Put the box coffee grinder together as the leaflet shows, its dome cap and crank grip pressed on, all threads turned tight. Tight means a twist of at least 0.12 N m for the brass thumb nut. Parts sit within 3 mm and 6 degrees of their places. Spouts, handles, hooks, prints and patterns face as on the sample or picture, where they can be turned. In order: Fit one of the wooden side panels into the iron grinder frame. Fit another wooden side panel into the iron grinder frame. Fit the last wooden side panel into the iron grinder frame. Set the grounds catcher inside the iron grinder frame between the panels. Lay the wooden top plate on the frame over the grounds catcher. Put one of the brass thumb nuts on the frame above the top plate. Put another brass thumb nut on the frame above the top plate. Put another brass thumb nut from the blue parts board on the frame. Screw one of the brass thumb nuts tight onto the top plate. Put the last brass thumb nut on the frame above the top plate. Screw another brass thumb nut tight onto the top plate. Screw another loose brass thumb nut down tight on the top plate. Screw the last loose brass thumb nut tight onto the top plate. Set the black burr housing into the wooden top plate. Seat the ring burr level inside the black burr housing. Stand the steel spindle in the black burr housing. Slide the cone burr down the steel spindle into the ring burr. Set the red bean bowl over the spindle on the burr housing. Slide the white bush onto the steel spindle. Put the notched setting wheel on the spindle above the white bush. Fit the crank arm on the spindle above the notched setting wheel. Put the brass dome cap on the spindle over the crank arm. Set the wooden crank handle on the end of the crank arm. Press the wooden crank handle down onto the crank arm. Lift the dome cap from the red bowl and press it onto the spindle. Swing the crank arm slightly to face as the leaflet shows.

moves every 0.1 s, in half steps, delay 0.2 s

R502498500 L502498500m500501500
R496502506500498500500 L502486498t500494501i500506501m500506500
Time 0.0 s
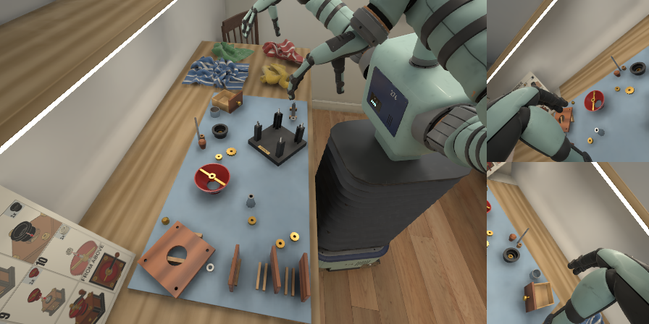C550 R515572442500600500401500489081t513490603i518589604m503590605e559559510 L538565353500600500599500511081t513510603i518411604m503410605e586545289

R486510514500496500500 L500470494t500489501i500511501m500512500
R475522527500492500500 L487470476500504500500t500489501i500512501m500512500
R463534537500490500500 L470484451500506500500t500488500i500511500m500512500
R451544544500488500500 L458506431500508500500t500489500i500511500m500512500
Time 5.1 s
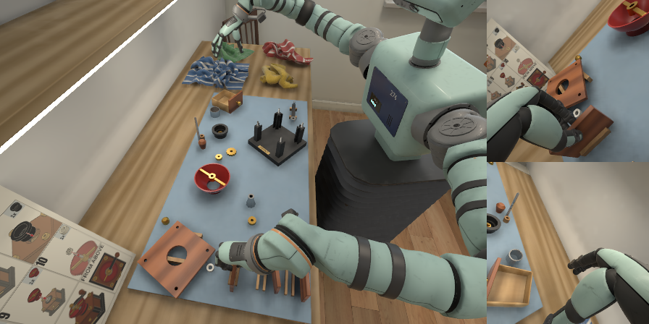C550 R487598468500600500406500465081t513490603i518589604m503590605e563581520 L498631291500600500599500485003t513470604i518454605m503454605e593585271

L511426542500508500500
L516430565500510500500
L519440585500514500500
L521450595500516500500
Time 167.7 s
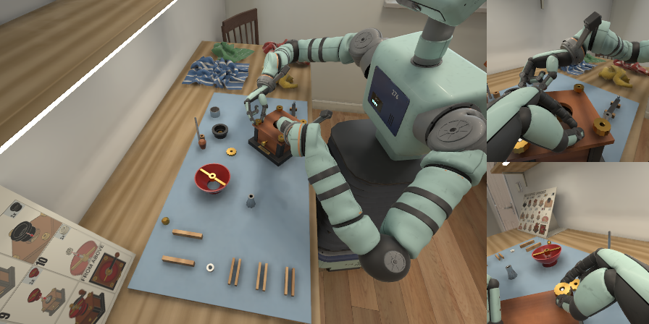C550 R513620398520560423403500475004t509529602i514555606m505537555e552614505 L540622390546568558578501437000t517469603i515454603m505463561e573622292

hold
hold
R500498500500500500500t511529485i506463478m500500499
hold
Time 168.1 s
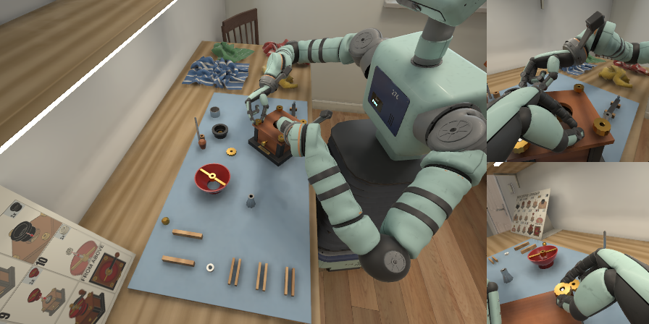C550 R513620398515560421402500481004t509530602i514555606m505538553e552615504 L540622390546568558578501437000t517469603i515454603m505463561e573623292

hold
R498498500
Rt511525488i505467481
Rt505511497i501485495
Rt500499500i500501500
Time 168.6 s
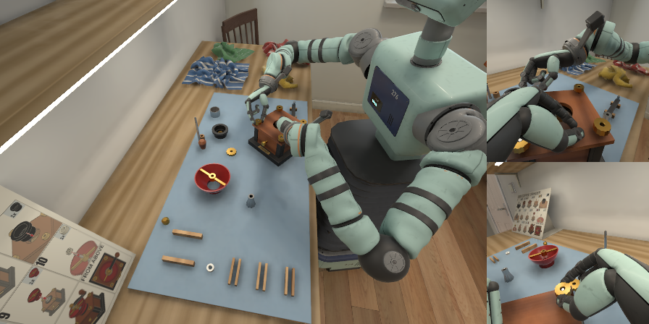C550 R513620398516560422402500480004t508530602i514555606m505537552e552614505 L540622390546568558578501437000t517469604i515454603m505463561e573623292

Ri500501500
Rt500499500i500502500
Rt500498500i500502500
Rt501495500i500504499m500500501
R500500498t503491501i500505499m500499505
Rt505489503i499502500m500499507
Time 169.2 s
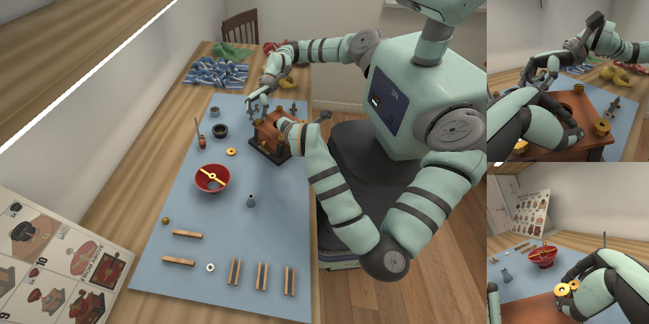C550 R513620398516560421402500481008t508527602i514558606m505537552e552614505 L540622390546568558578501437000t517469604i515454603m505463561e573622292

Rt504493502m500499507
Rt502497501i499499500m500500505
hold
Rt500501500m500500502
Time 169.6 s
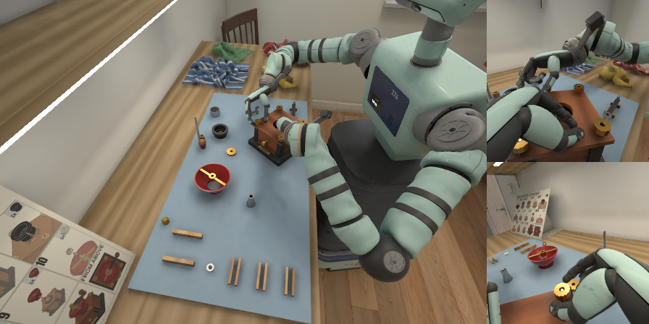C550 R513620398515560421402500481019t512517604i513562606m505536559e552615504 L540622390546568558578501437000t517469604i515454603m505463561e573622292

hold
hold
R498500500 L504504502t496504501
R496502500502502500500 L502484500496502500500t496505501i498493502
L496454500496506502500t496507501i498491502m500500501
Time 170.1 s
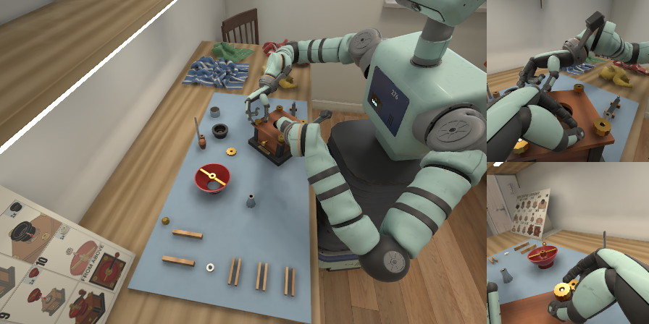C550 R513620398515560421402500481018t512518604i513561605m505536562e552615504 L540622390546568558578501437000t517469604i515454603m505463561e573622292

L488430498498510502500
L474436497498516502500t500504500i500496500
R504498500 L464456495496522502500t500502500i500498500
L460476495498526502500
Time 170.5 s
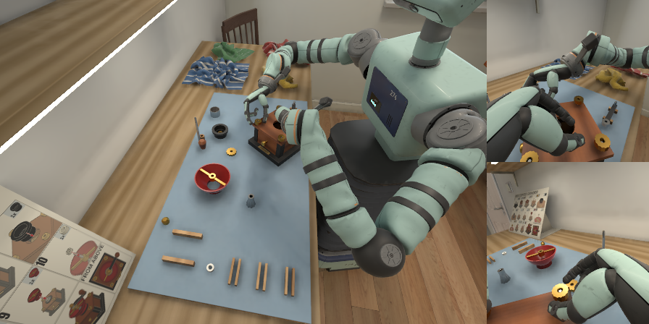C550 R512621398515561422402500482018t513518604i513561605m505536562e552615504 L538613390548569554575500434008t513475605i513446605m505463562e568615293

L458492495500526500500
L460506493500526500500
L462518493498526500500t500497500i500503500
Rt500500501 L464538495500524500500t500495499i500505499
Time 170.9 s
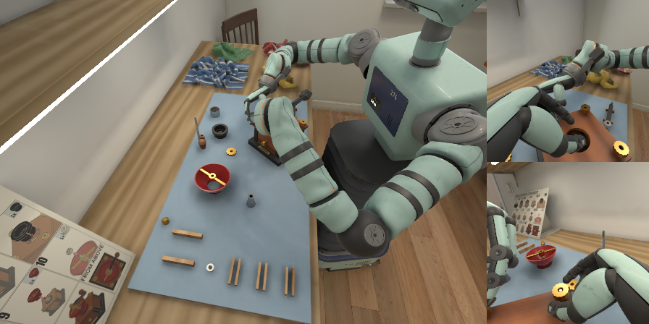C550 R512621398515561422402500482018t513518604i513561605m505536562e552615504 L528608388558570542559500419010t513477605i513445605m505463562e561609300

L468554497500520498500t501485496i502514496m500500498
L480558497500512498500t500496499i500504499m500501500
L494550498t501490497i501509497m500500499
L502534500t500506502i499493502m500500501
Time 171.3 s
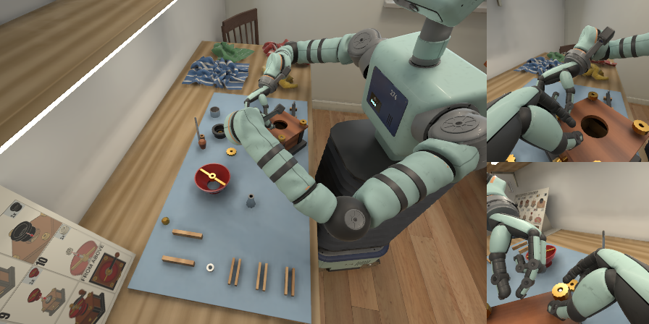C550 R512621398515561422402500482018t513518605i513561605m505536562e552615504 L521615387564569532545499411002t513471604i513451604m505463562e556611308

L502522498498500502500t499507502i499494502
L502526498t497509503i498491503
L504530498t496510503i498489504
L504532498t494511503i497487504
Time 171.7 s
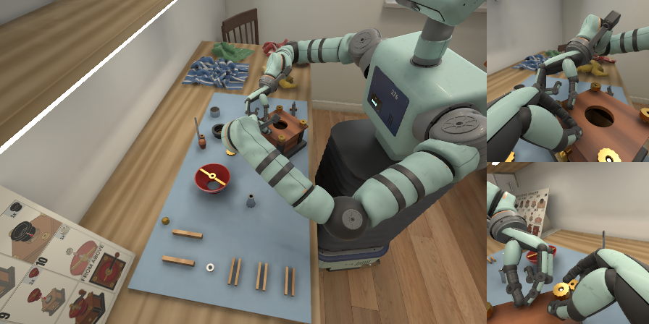C550 R513620398515561422402500482018t513518605i513561605m505536562e552615504 L520622387565569531544500410000t516467602i515456603m505463562e556614310

R498496498 Lt493512502i496485504
R498482498t500500499 Lt492513502i496483504
R500466498500498502500 Lt491513502i496481504
R508458496504494508500 Lt490514503i495479505
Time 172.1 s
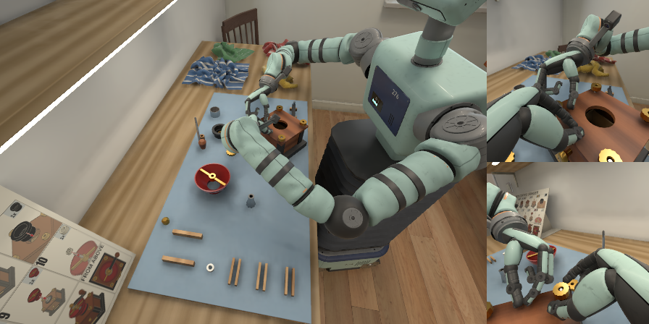C550 R513620398515561422402500482018t513518605i513561605m505536562e552615504 L520622387565569532544500410000t517468603i515457602m505463562e556614310

R516458495510492514500 Lt488515503i494477505
R524470495517488517500 Lt488516503i494476505
R530484495521484521500 Lt487517502i493474504
R496500498500500498500 L498500498500500500500t486517502i493473504
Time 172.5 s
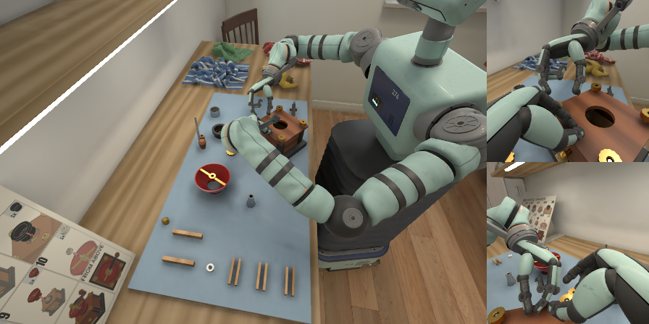C550 R516612398513566426403494477018t513518604i513561605m505536562e550609504 L520622387565569532544500410000t517468604i515456603m505463562e556614310

R480504501490508488500 Lt485518501i492472504
Lt487512500i494478501
Li495486500
Lt489505499i495489500
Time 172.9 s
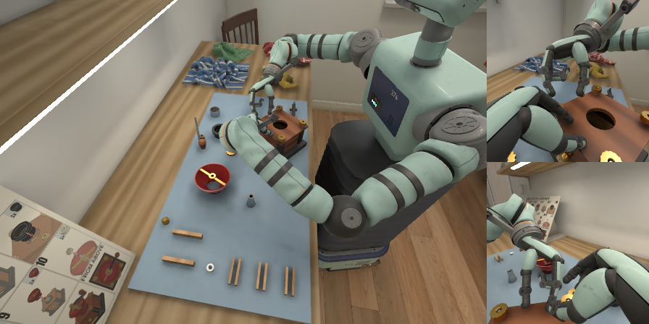C550 R516612397514567427403493475018t513518604i513561605m505536562e549607504 L519620387565568532543501410015t512479606i512440607m505463562e555613310

Lt489504499i496492500
L502514502i496493499
L502516502t490504498i497495498
L502518502t490502498i497496498
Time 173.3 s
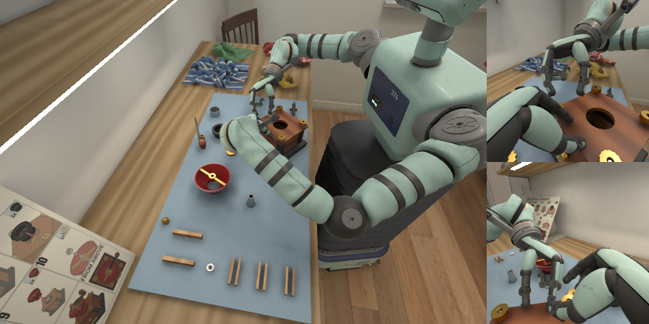C550 R516612397513567427403493475018t513518604i513561605m505536562e549607504 L520620387565569532544501410014t512478606i511440608m505463562e556613310

L502520502t490501498i497498498
Lt496496499i500507499
Lt500490498i502513498m500500499
Lt500490498i502514498m500500498
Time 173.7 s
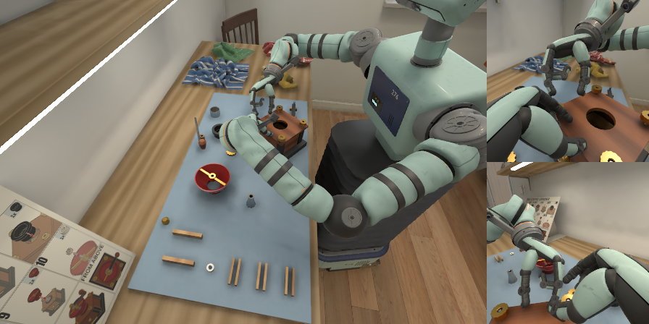C550 R516612398513567427403493475018t513518604i513561605m505536562e549607504 L519621387565569532543501410016t512480605i512440606m505463562e555613310

Lt500491498
Rt500498500i500502500 Li500512497
R508496500502498504500 L510516494
R514494502506494506500 L510518494m500500499
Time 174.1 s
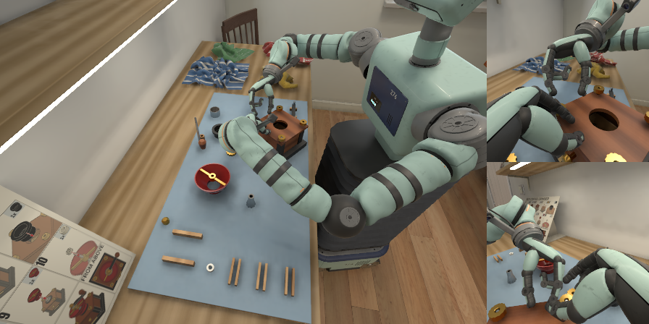C550 R516612398514567427403493476018t513518604i513561605m505536562e549607504 L519621388565569533544502410006t514472603i514444606m505463561e556614310

R520494507512488508500
R525494515516482511500 L510520496
R531494515519478515500
R534496511521476517500
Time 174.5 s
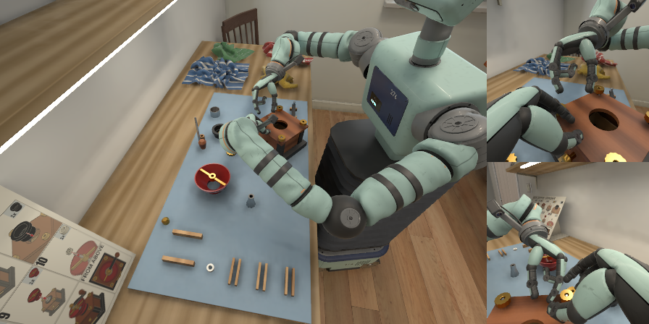C550 R518612399514571431405490471021t513516604i513563605m505536562e550605506 L519621388565569534544502410005t514470603i514444606m505463560e556614310

R534496505523476517500
R536496499523476517500
R536496495523476517500
R536498491521476517500
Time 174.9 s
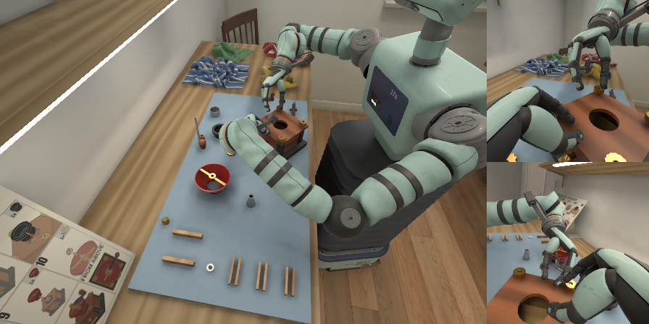C550 R526611403515584447415484451021t513516604i513563605m505536562e551598509 L519621388565568534544503410004t514470603i514444606m505463559e556614310

R536498485521476517500
R537498483523476515500
R537498481525474515500
R537500479525474515500
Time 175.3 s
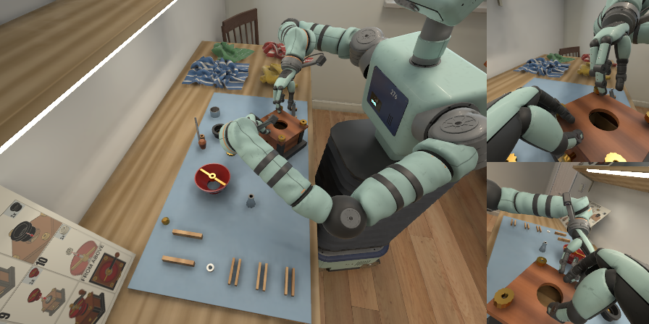C550 R534612402511593464427483433021t513516604i513563605m505536562e548593506 L519621388565568534544503410004t514470603i514444606m505463559e556614310

R537500477522474513500
R535500479522474513500
R533500479522476511500
R533500481522478509500
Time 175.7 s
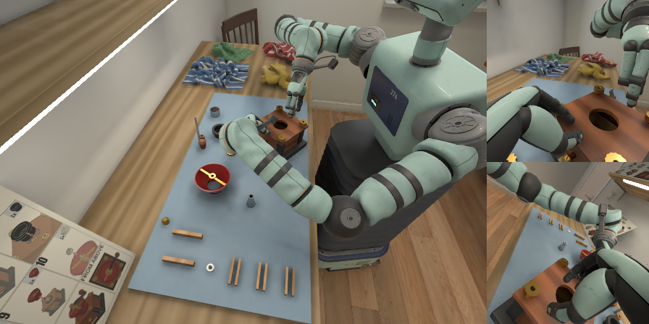C550 R542612398506598483444489418021t513516604i513563605m505536562e542588498 L519621388565568534544503410004t514470603i514444606m505463559e556614310

R525498483518482507500
R518498487512486504500
R512498492
R506498496502498500500 L508520496
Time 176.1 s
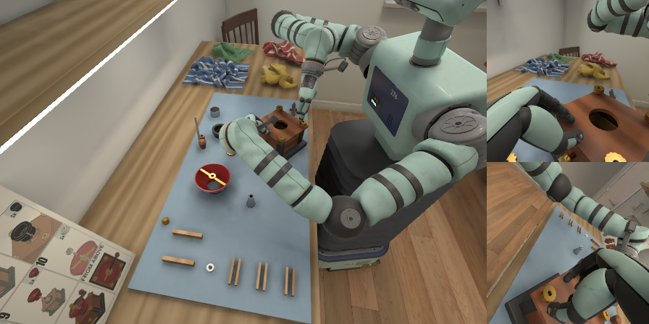C550 R548613396500600498458499409021t513516604i513563605m505536562e538581488 L519621388565568534544503410004t514470603i514443606m505463559e556614310

hold
R500498498
hold
hold
R500498496
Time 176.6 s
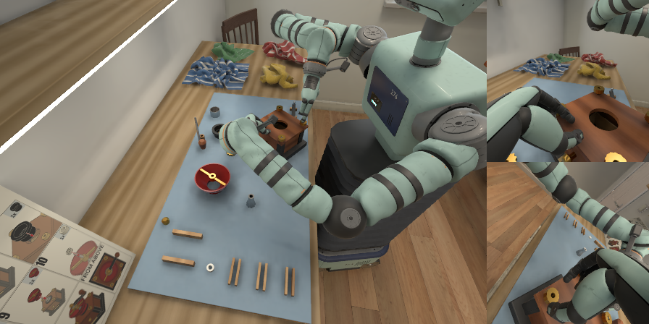C550 R549613395500600500460500409021t513516604i513563605m505536562e537580487 L519621388565568534544503410004t515470603i514444606m505463559e556614310

R500498494
hold
hold
R502510498t500501500i500499500
R500522498t500503500i500497500
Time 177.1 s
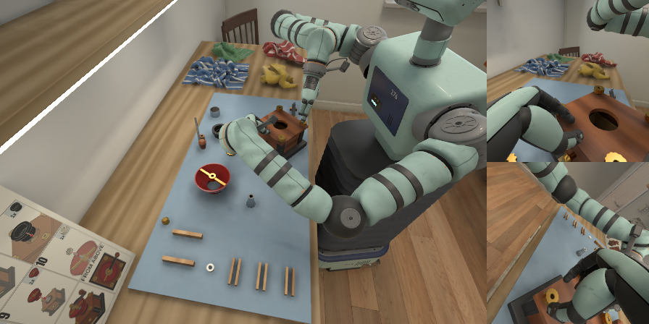C550 R548613395500600500460500409021t513516604i513563605m505536562e537580486 L519621388565568534544503410004t515470603i514444606m505463559e556614310

R500526498t501512498i501488497m500500498
R502524498t500502500i500497499m500501500
R500514492i499502501
R498504486t499495501m500500501
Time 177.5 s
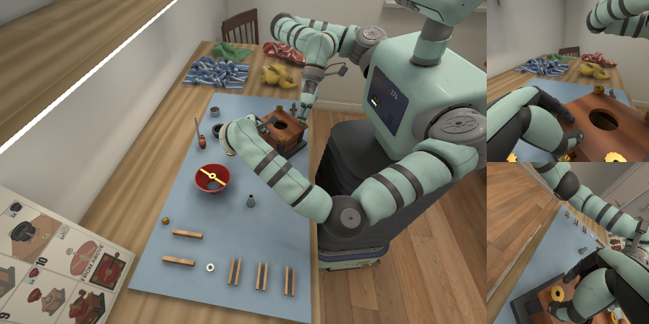C550 R548617395500600500460500409016t513519604i513559605m505536562e537584486 L519621388565568534544503410004t515470603i514444606m505463559e556614310

R503498482500494500500
R511498478500486500500
R511498476500484500500i500500499
R507498474500484500500t501503500
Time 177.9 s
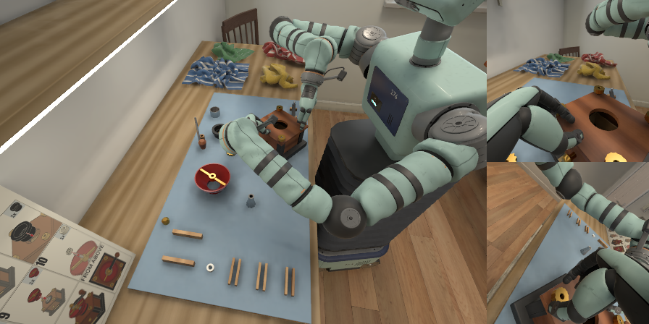C550 R548619393500600500461500408019t512517604i512561606m505536562e536585485 L519621388565568534544503410004t515470603i514444606m505463559e556614310

R501498474500484500500t501505500e493522480
R493500474500484500500t500506500
R485500478498484500500t499507499
R477498485498484502500t498506499
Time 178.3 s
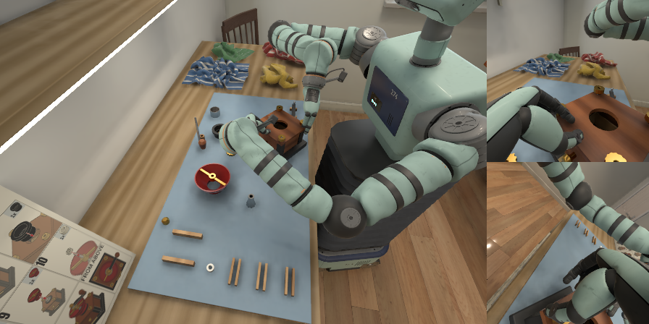C550 R550619388500600500473500404022t514514605i513561605m505536562e534588480 L519621388565569534544503410004t515470603i514444606m505463559e556614310

R478498499500484502500t497503499
R482498511500484500500t498500500
R491498518500484500500t499498500
R501500522500484500500t500496501
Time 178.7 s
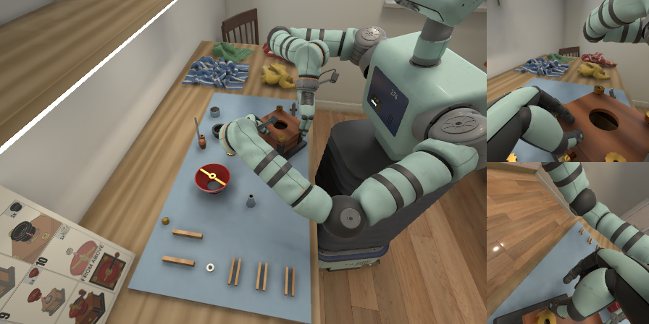C550 R547619385500600499483499401015t514521604i513561605m505536562e534591479 L519621388565568534544503410004t515470603i514444606m505463559e556615310

R509500520500484500500
R513498518500486500500t501494501
R518498513502486500500t503494501
R524498509502484500500t505495501
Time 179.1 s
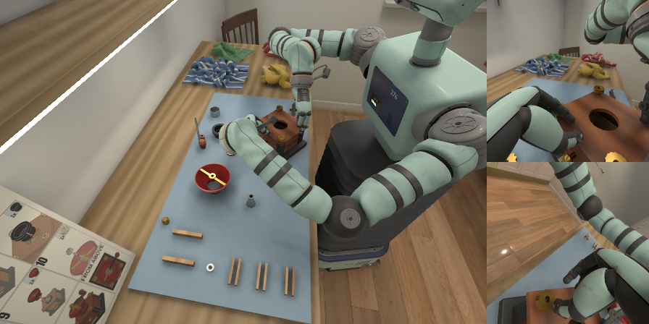C550 R545619390500600499497499400014t510522604i513561605m505536562e536594484 L519621388565568534544503410004t515470603i515444606m505463559e556615310

R526498501500484500500t507498500
R524500493500484498500t506500500
R520500485502484498500t505502500
R515498481502484500500t503503500
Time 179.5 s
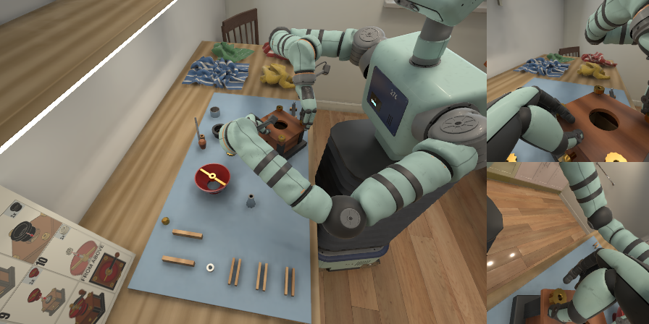C550 R549619393499600499509499400022t511514605i513561605m505536562e536594485 L519621388565568534544503410004t515470603i515444606m505463559e556614310

R513498478500484500500t502504500
R509498474500484500500t500505500
R497498472500486500500t499505499
R487498476500486500500t498504499
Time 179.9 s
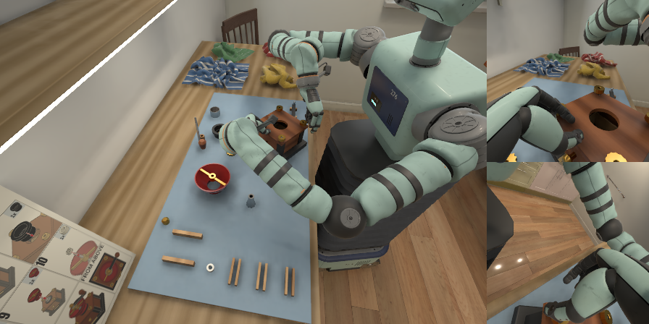C550 R553619390500600500522500402022t516514605i513561605m505536562e535595481 L519621388565568534544503410004t515470603i515444606m505463559e556614310

R478500489500490500500t497502499
R474500503t497500500 L510520496
R478498513t497498500
R487498520t497496501
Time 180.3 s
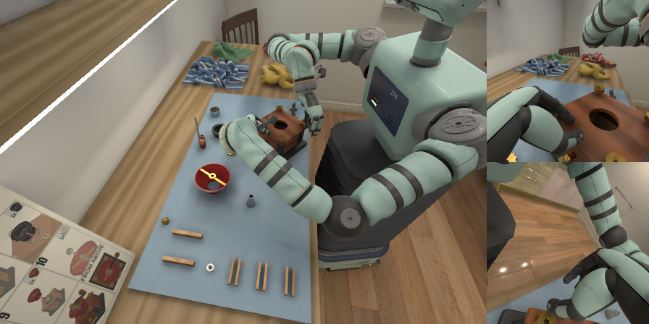C550 R550619386500600500531500405016t515520604i513561605m505536562e534596476 L519621388565568534544503410004t515470603i515444606m505463559e556615310

R495500522t499494501
R503500522t500493501
R511498520t502493501
R519498515t504494501
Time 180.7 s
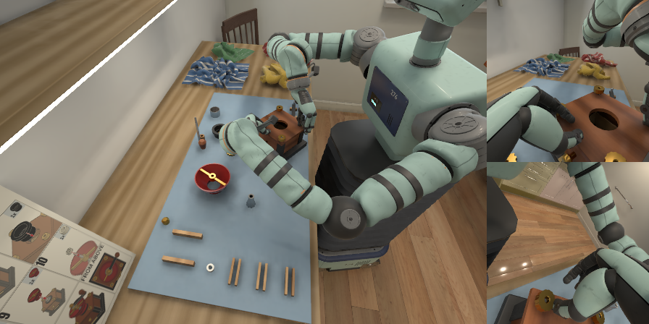C550 R547619389500600500531500405014t510522604i513561605m505536562e535597480 L519621388565568534544503410004t515470603i515443606m505463559e556615310

R522498507t506497501
R522498497t506500501
R520498489t505502500
R517500483t504504500
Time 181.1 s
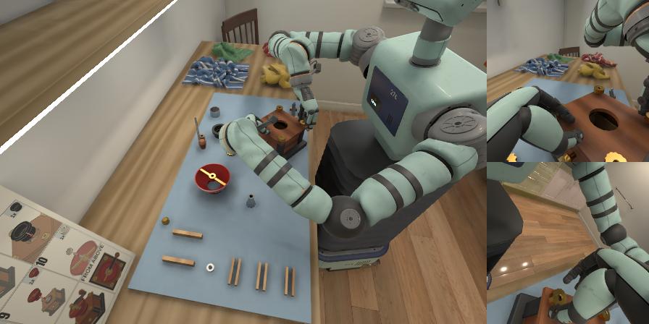C550 R550619393500600500531500405022t510514605i513561605m505536562e536596483 L519621388565568534544503410004t515470603i515444606m505463559e556615310

R513500476t502505500
R507498472t501506499
R495498472t499506499
R485498474t498506499e495512478
